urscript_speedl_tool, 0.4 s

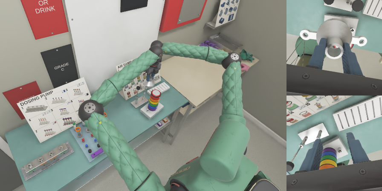R 178 890 1056, 0 100 0, 86 0 50, 46. L 146 812 872, -1 100 0, 77 1 64, 29. Base. Camera 1152, 9 75 66, 99 -12 0

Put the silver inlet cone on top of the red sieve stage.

speedl(in_tool([0.000, 0.000, 0.000, 0.00, 0.00, 0.00]), a=5) # right
rq_move(149) # right
speedl(in_tool([-0.106, 0.091, 0.081, -0.01, -0.02, -0.03]), a=5) # left
rq_move(206) # left
set_base([0.000, 0.000, 0.000])
